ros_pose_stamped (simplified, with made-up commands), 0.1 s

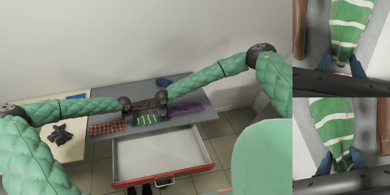R 685 -41 773, 1 7 -100, 99 -12 0, 45. L 708 143 775, -2 -13 -99, -99 13 0, 43. Base. Camera 145 148 1645, 64 -13 -75, -28 -96 -7
right_pose: {position: {x: 0.6852, y: -0.0409, z: 0.7727}, orientation: {x: -0.748, y: -0.663, z: -0.027, w: 0.025}}
right_gripper: {position: 0.0446}
left_pose: {position: {x: 0.7084, y: 0.1430, z: 0.7746}, orientation: {x: 0.658, y: -0.750, z: 0.044, w: 0.049}}
left_gripper: {position: 0.0434}
base: {forward: 0.0000, left: 0.0000, turn_left: 0.000}

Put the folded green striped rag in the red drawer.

right_pose: {position: {x: 0.6859, y: -0.0408, z: 0.7714}, orientation: {x: -0.748, y: -0.663, z: -0.028, w: 0.025}}
right_gripper: {position: 0.0417}
left_pose: {position: {x: 0.7087, y: 0.1432, z: 0.7732}, orientation: {x: 0.658, y: -0.750, z: 0.045, w: 0.049}}
left_gripper: {position: 0.0433}
